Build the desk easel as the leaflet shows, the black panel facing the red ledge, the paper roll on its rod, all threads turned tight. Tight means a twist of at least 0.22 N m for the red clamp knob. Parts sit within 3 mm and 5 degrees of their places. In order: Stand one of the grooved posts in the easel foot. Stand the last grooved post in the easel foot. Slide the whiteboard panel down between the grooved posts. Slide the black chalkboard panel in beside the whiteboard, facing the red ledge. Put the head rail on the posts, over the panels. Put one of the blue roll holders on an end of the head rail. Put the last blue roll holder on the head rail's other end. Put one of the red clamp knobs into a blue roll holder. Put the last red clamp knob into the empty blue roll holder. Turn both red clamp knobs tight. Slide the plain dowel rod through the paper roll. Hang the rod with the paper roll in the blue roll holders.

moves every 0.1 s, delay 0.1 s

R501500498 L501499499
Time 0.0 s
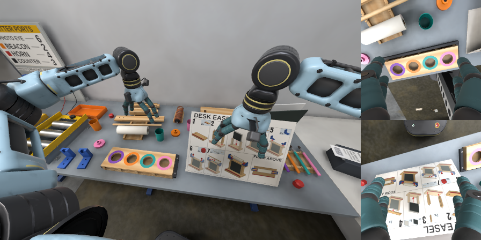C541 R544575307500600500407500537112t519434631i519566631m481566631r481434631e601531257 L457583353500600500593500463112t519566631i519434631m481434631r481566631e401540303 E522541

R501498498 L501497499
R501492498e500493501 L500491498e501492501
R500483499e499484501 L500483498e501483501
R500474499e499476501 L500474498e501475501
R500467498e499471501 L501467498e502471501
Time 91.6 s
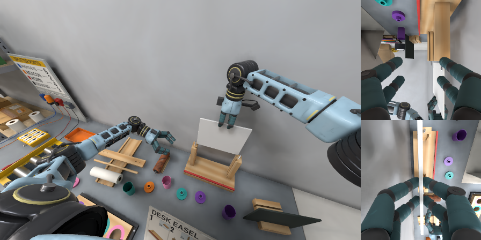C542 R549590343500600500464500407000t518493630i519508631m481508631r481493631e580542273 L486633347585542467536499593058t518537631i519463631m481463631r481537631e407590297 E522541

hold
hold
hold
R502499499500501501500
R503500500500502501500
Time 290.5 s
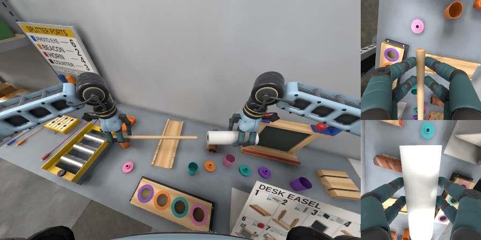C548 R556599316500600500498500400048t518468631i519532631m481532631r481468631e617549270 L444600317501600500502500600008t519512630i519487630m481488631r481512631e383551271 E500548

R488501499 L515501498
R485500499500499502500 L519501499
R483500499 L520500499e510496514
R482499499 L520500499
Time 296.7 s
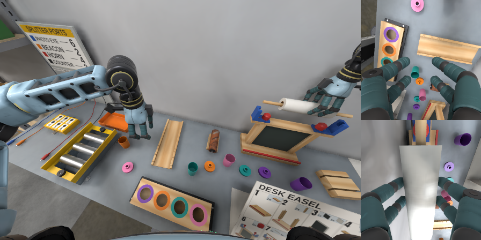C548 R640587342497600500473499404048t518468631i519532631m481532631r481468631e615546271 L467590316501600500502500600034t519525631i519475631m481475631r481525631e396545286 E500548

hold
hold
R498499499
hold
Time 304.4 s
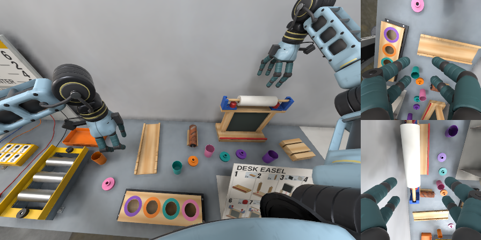C548 R594566367499600500497500400076t518454631i519546631m481546631r481454631e603540296 L446590305501600500476500597034t519525631i519475631m481475631r481525631e386545258 E485548

hold
hold
hold
hold
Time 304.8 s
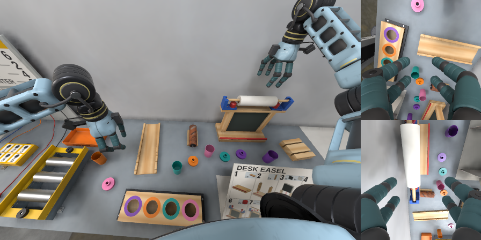C548 R594566367499600500497500400076t518454631i519546631m481546631r481454631e603540296 L446590305501600500476500597034t519525631i519475631m481475631r481525631e385545258 E485548

done
